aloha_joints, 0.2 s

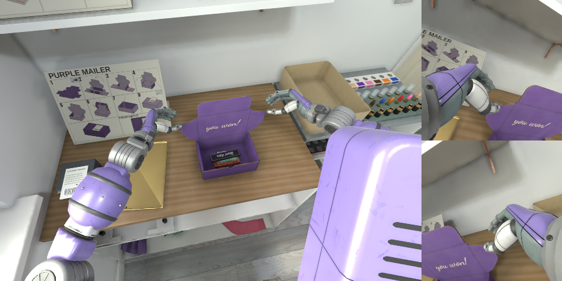R joints 101 59 -60 100 62 -31 81, 668 -169 1010, 35 78 -52, 94 -31 17, 31, tips 15 24 125, 21 69 126, 4 69 125, -13 70 122. L joints 108 59 -70 96 73 -26 73, 673 170 1011, 31 -80 -52, -95 -26 -17, 36, tips 15 -22 124, 21 -72 125, 4 -72 126, -13 -73 122. Torso joints 321. Base. Camera 198 154 1548, 56 -13 -82, -22 -98 0
[1.883, 1.036, -1.213, 1.682, 1.266, -0.460, 1.271, 0.37, 0.015, -0.022, 0.124, 0.021, -0.072, 0.125, 0.004, -0.072, 0.126, -0.013, -0.073, 0.122, 1.755, 1.025, -1.050, 1.750, 1.082, -0.548, 1.407, 0.32, 0.015, 0.024, 0.125, 0.021, 0.069, 0.126, 0.004, 0.069, 0.125, -0.013, 0.070, 0.122, 0.321, 0.000, 0.000, 0.000]

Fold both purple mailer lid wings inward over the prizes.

[1.880, 1.030, -1.211, 1.685, 1.241, -0.463, 1.292, 0.37, 0.015, -0.022, 0.124, 0.021, -0.072, 0.125, 0.004, -0.072, 0.126, -0.013, -0.073, 0.122, 1.755, 1.026, -1.050, 1.749, 1.084, -0.546, 1.404, 0.32, 0.015, 0.024, 0.125, 0.021, 0.069, 0.126, 0.004, 0.070, 0.125, -0.013, 0.070, 0.121, 0.321, 0.000, 0.000, 0.000]
